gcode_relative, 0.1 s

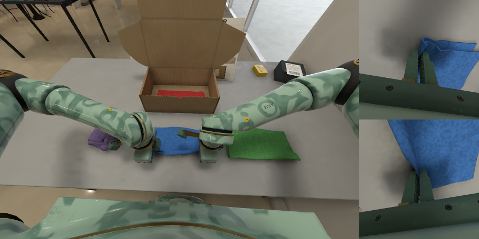R 334 -78 16, 8 0 -100, 100 1 8, 4. L 322 118 17, 7 -1 -100, 100 0 7, 6. Base. Head 3 56. Camera 171 3 476, 56 3 -83, 5 -100 0

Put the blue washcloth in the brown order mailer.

T1 G91 G1 X0.0 Y0.0 Z0.0 A0.0 B0.0 C0.0 S0.0
T2 G91 G1 X0.0 Y0.0 Z0.0 A0.0 B0.0 C0.0 S5.5
